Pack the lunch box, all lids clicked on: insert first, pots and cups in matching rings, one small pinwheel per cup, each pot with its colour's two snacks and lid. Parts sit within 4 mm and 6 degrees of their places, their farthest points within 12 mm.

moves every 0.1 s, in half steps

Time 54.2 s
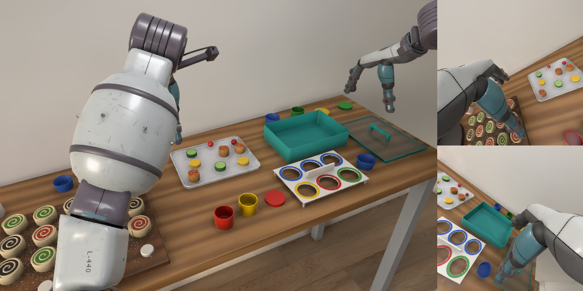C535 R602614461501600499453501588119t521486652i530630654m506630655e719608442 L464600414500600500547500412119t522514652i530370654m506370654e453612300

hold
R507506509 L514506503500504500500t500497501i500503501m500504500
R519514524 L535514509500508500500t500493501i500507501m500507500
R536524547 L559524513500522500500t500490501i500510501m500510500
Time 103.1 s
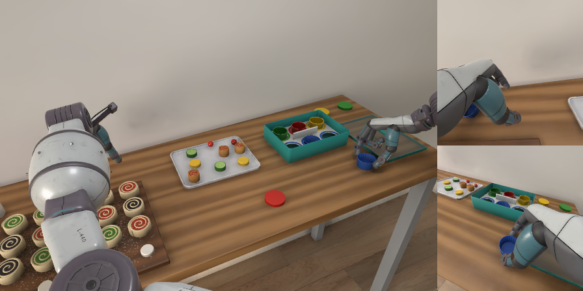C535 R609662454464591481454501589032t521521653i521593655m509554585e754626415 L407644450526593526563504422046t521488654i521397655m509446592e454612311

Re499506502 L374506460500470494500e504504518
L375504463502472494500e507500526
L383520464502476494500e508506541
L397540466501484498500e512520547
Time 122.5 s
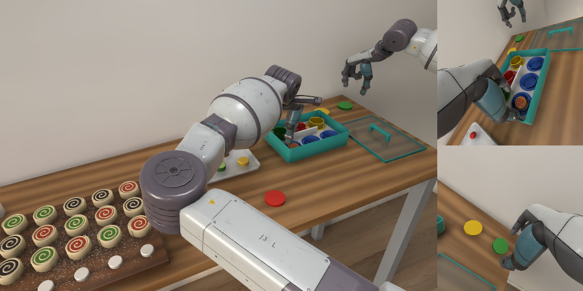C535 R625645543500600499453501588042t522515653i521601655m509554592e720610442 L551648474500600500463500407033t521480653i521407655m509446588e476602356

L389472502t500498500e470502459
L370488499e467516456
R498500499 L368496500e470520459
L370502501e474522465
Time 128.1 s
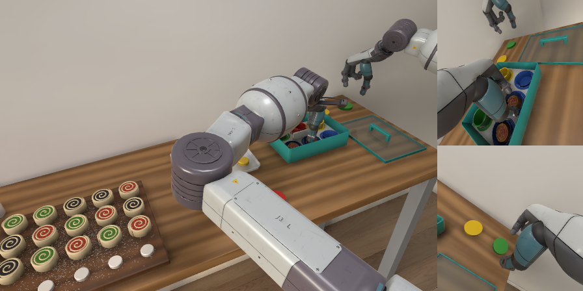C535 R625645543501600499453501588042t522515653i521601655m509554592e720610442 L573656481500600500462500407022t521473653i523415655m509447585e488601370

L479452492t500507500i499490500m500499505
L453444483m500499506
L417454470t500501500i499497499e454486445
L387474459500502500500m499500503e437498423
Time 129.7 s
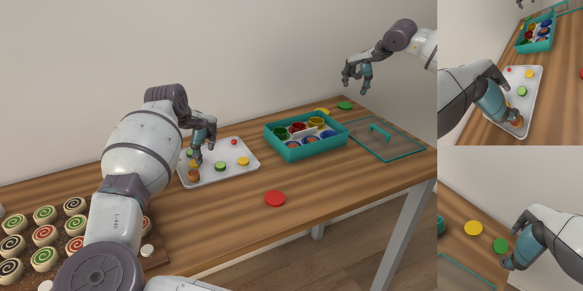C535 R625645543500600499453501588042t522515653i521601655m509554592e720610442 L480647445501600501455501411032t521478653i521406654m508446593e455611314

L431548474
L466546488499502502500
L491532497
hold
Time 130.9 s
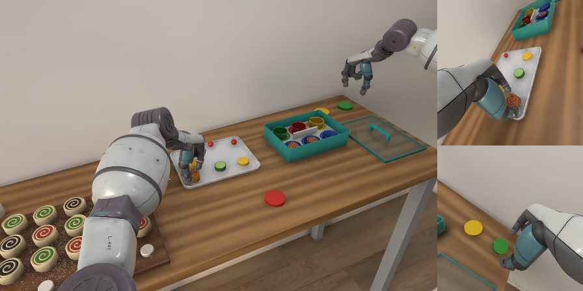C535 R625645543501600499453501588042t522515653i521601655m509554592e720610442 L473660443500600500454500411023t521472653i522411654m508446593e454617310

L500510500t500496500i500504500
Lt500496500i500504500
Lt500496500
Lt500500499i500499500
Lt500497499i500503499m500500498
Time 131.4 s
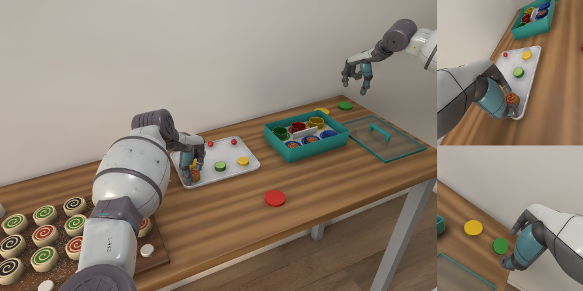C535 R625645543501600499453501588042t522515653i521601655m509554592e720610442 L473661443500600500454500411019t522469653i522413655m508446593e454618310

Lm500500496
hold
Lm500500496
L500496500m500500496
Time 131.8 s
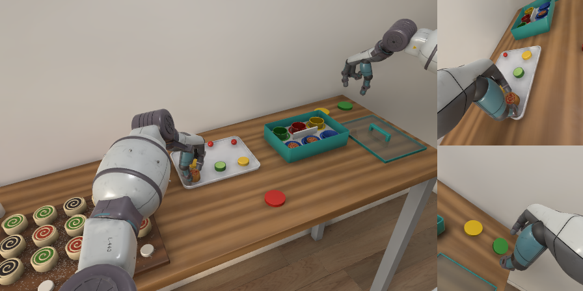C535 R625645543501600499453501588042t522515653i521601655m509554592e720610442 L473661443500600500454500411018t522468653i522414654m508446589e454618310

L500480500
L502458501m500500497e501480503
L513430505e504466508
L532412512e507462522
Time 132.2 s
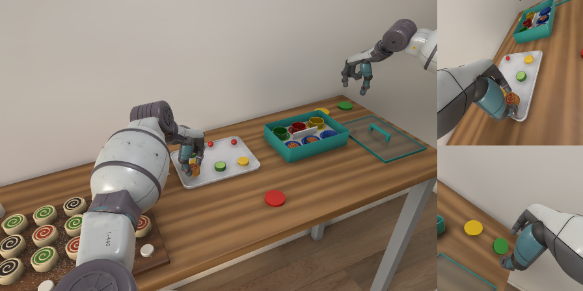C535 R625645543501600499453501588042t522515653i521601655m509554592e720610442 L474653443500600500454500411018t522468653i522414654m508446584e454614310

L565422526500498500500e511462534
L597448538e516468550
L614474544500498500500e518472556
L619492546500496500500e520480561
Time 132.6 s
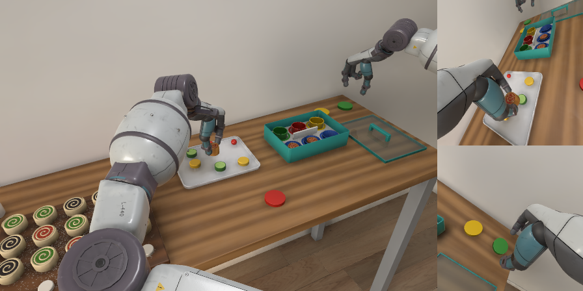C535 R625645543501600499453501588042t522515653i521601655m509554592e720610442 L492641450500600500455500411018t522468653i522414654m508446584e457607320

L619498546e523482560
L619498546501498498500e527484565
L620498544501498498500e531478567
L620502544500496500500
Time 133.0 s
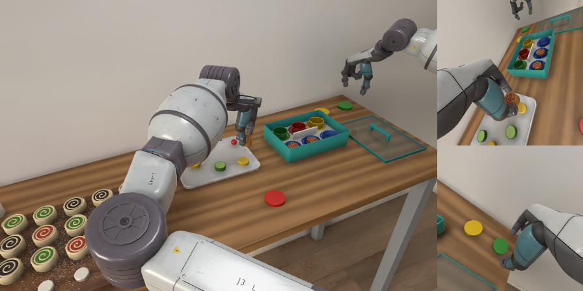C535 R625645543501600499453501588042t522515653i521601655m509554592e720610442 L517641460500600499457500410018t522468653i522414654m508446584e463603334

L619500546
L619500546e542482571
L618500543503498499500e549480576
L618498543503496499500e555476576
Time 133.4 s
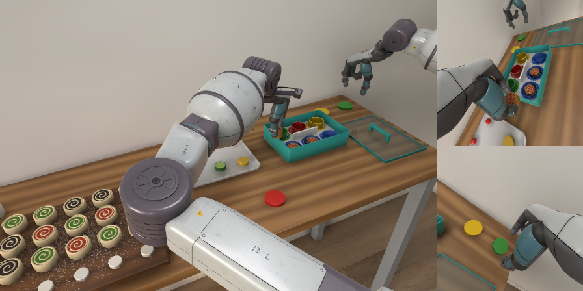C535 R625645543501600499453501588042t522515653i521601655m509554592e720610442 L543641470500600500459500409018t522468653i522414654m508446584e472599350

L620500544e561480578
L619500546500498500500e564482575
L619500546e570482575
L618506543502496501500e577484575
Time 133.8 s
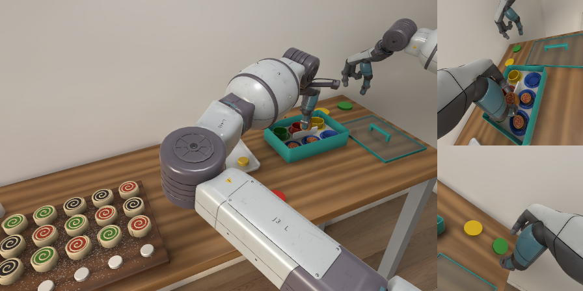C535 R625645543501600499453501588042t522515653i521601655m509554592e720610442 L568641479500600499461499408018t522468653i522414654m508446584e486595366

L614518544e576494571
L604530541e571502562
L568552525
L528564510
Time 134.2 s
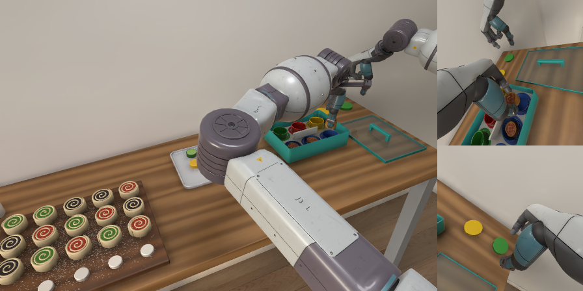C535 R625645543501600499453501588042t522515653i521601655m509554592e720610442 L588645487500600500462499407018t522468653i522414654m508446584e501595379

L501556503
L496538499501500498500
L498516499
hold
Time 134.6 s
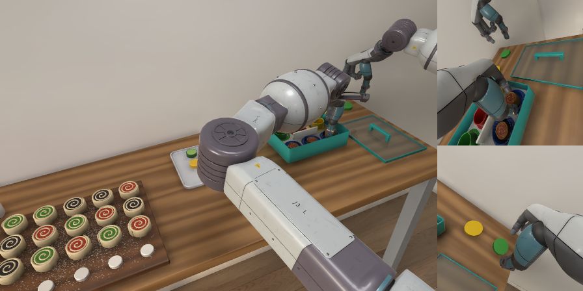C535 R625645543501600499453501588042t522515653i521601655m509554592e720610442 L590656487500600500462500407018t522468653i522414654m508446584e500600380

L500500500
hold
hold
hold
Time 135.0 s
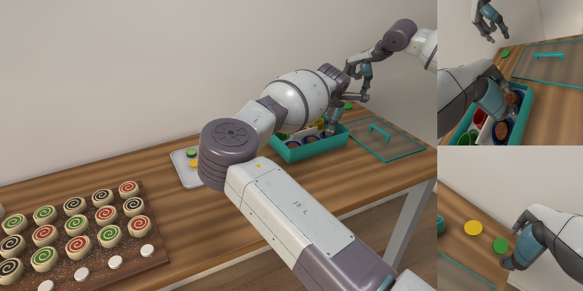C535 R625645543500600499453501588042t522515653i521601655m509554592e720610442 L590656487500600500462500407018t522468653i522414654m508446584e500600380

Lt500499500i500501500
L500502500t501500500i500501500
Lt500501500i500499500
L498504499t500501500
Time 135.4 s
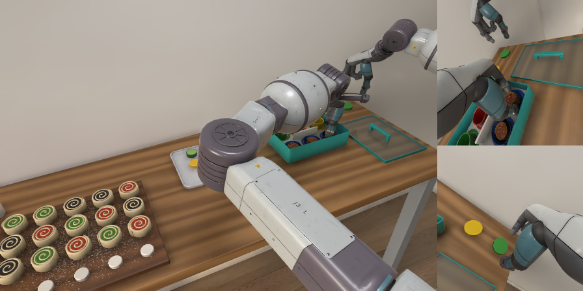C535 R625645543501600499453501588042t522515653i521601655m509554592e720610442 L590656487500600500462500407020t522469653i522413654m508446584e500600380

Lt500501500i500498500
Lt500502500
L502488501t500505500i500495500e502488501
L498474499t500509500i499492500m500500504e501480496
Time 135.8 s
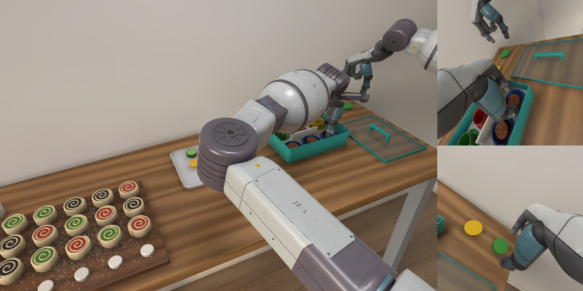C535 R625645543501600499453501588042t522515653i521601655m509554592e720610442 L590655487500600500462500407025t522473653i522410654m508446584e500600380

L485454494t500508500i499494500m500500506e493476489
L464444487t500506500i499496500m500500507e479478477
L430454476e454486457
L401470468m500500503e438492443
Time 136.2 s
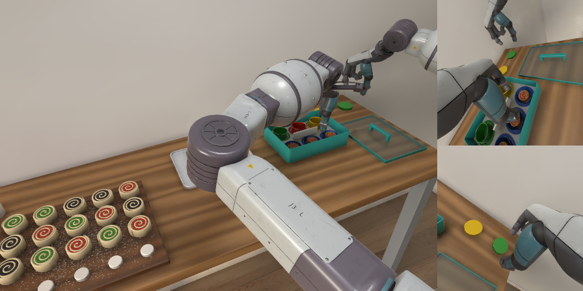C535 R626645543500600499453501588042t522515653i521601655m509554592e720610442 L582646485500600500462500407034t522479653i521404654m508446591e495595375

L382486461e426504430
L381494458e428512429
L381500458e433516428
L382502461e439516429
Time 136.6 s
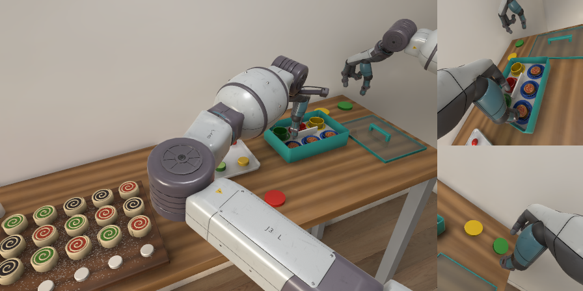C535 R625645543500600499453501588042t522515653i521601655m509554592e720610442 L554644475500600501462501407035t522480653i521404654m508446592e480597360

L382500461e443518428
L383502459e448520428
L382502461e452518427
L384510462e457520431
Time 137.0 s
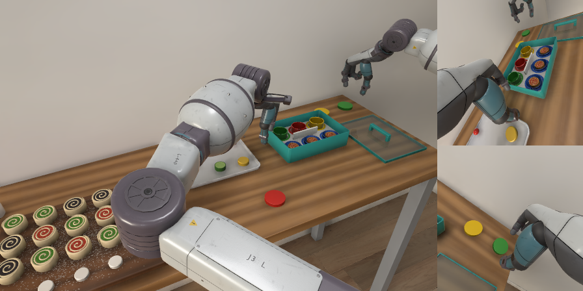C535 R625645543500600499453501588042t522515653i521601655m509554592e720610442 L532644468500600501462501407035t522480653i521404654m508446593e468601344

L394528463e463528437
L411544469e471528447
Re499504502 L443550481e481528465
L475542493
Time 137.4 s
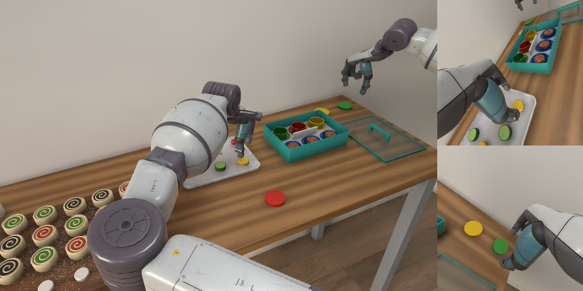C535 R625645542501600499453501588042t522515653i521601655m509554592e720610442 L513653461501600500462501407035t522480653i521404654m508446593e462607332

L494528498
hold
hold
hold
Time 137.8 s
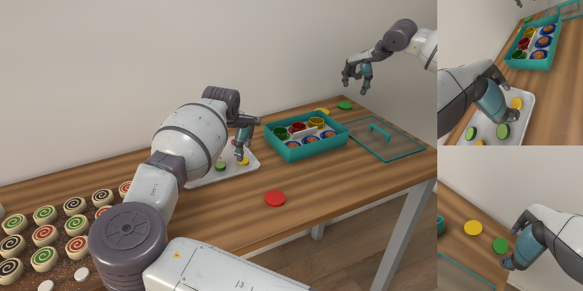C535 R625645543500600499453501588042t522515653i521601655m509554592e720610442 L513655461500600500462500407035t522480653i521404654m508446593e461609332

L500520500t500498500i500501500
L500540500t500495500i501505500
L500542500
L500530500t500496500
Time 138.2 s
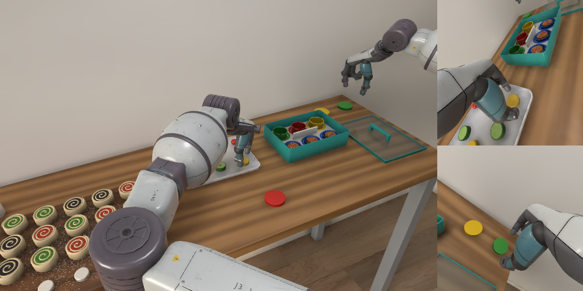C535 R625645543501600499453501588042t522515653i521601655m509554592e720610442 L513661461500600500462500407029t522476653i522407654m508446593e461612332

L500520500t500499500i499500500
L501516498t500497500i500503500m500500497
L500510500t500499500i500502500m500499500
Lt500499500
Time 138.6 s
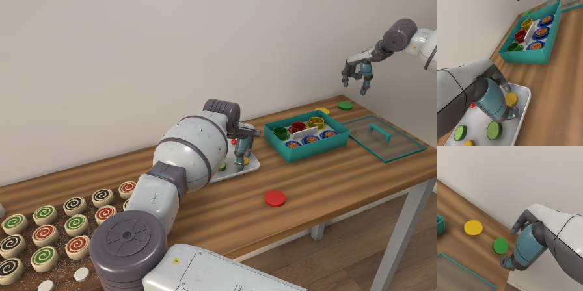C535 R625645543500600499453501588042t522515653i521601655m509554592e720610442 L513664461500600500462500407026t522474653i522409654m508446591e461614332

Lt500497500i500503500m500500498
Lm500500496
Li500503500
L500502500t500497500i500503500m500500496e501492503
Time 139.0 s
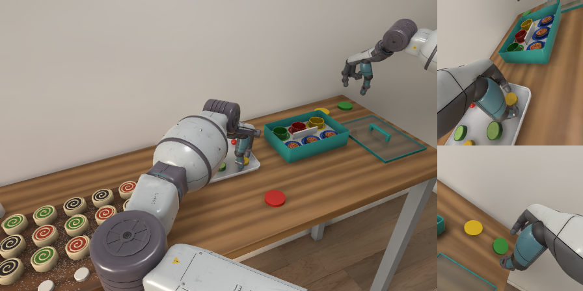C535 R625645543500600499453501588042t522515653i521601655m509554592e720610442 L513664461500600500462500407023t522472653i522411654m508446588e461614332

Li501503500m500500497
L500500500t500497500i501503500m500500497
Lt500497500i501504500
Lt500497499
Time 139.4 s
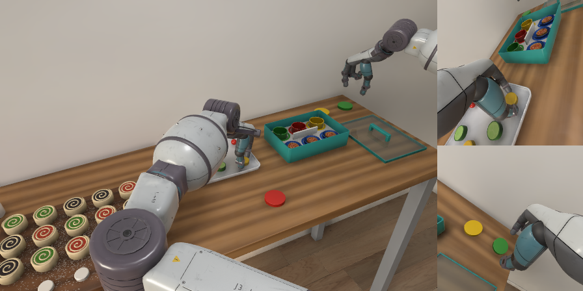C535 R625645543500600499453501588042t522515653i521601655m509554592e720611442 L513664461500600500462500407019t522469653i523414655m508446585e461613332

Lt500497499i500504499
Lt500496499i500504499
Lt500497500
Li500503500
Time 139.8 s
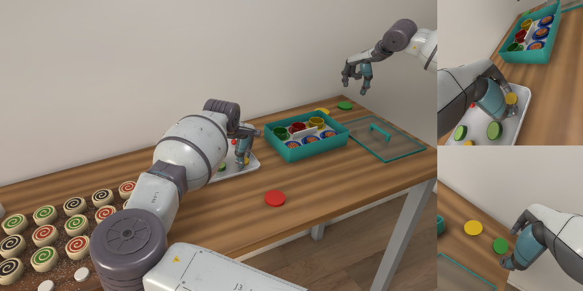C535 R625645543500600499453501588042t522515653i521601655m509554592e720611442 L513664461500600500462500407018t522469653i523415654m509446584e461613332

hold
L500498500m500500501
L500480500
L502456501
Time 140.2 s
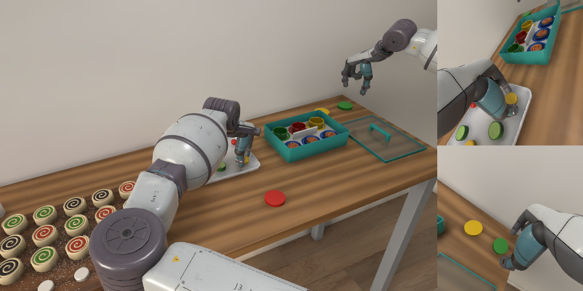C535 R625645543501600499453501588042t522515653i521601655m509554592e720611442 L513662461500600500462500407018t522469653i522415655m509446585e461612332

L516426510e511466517
L532410523497500501500e522450534
L564422545495500502500e538448570
L594450564492500504500e557454594
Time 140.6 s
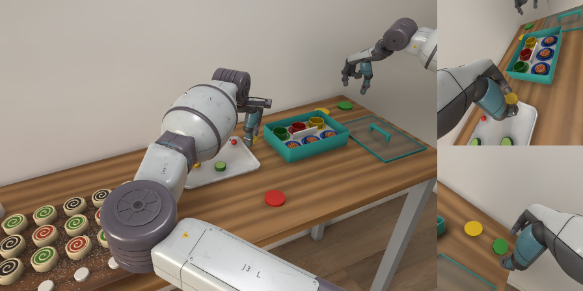C535 R625644542500600500453500588042t522515653i521601655m509554592e720610442 L520646466500600499462499407018t522469653i522415655m509446585e465603339

L611484575490500505500e570472611
L615490581490500505500e581472611
L615498576492500505500e588474607
L614504574492500505500e593484600
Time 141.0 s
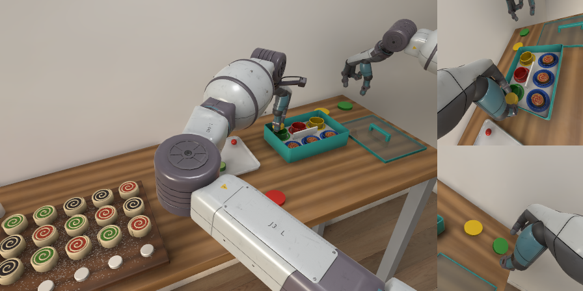C535 R625646543501600499453501588042t522515653i521601655m509554592e720610442 L546644483496599490462489408018t522469653i522415655m509446585e482597362

L615500576492498504500e602488599
L614500578492500504500e610492594
L615508576494500504500e619498593
L609512574494500504500t500496499i501504499e623498582
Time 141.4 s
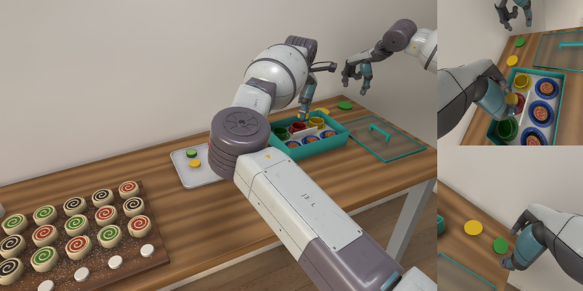C535 R625645543501600499453501588042t522515653i521601655m509554592e720610442 L570644499494598483463482409018t522469653i522415655m509446585e506596383

L591522561496500505500m500500499
L566532546499500504500
L535534526
L512532509
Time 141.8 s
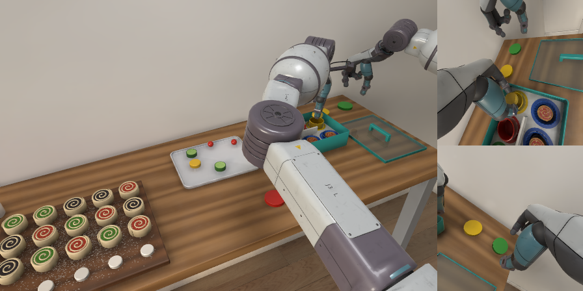C535 R626645543500600499453501588042t522515653i521601655m509554592e720611442 L583649507492598481463479409018t522468653i523415654m509446584e524599394

L497520501
hold
hold
hold
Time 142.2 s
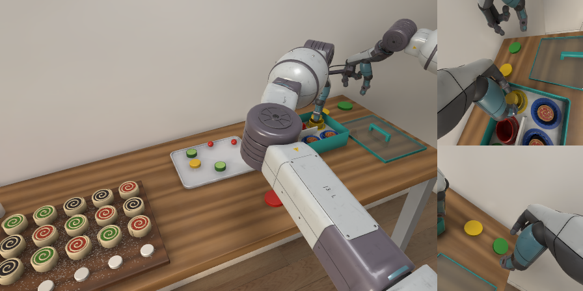C535 R625645543501600499453501588042t522515653i521601655m509554592e720611442 L582652507492598482463480409018t522468653i523415654m509446584e523600394

hold
L499502497t500498500i500503500m500500501
Lt500499500i500501500m500500501
Lt500501500i500499500m500500499
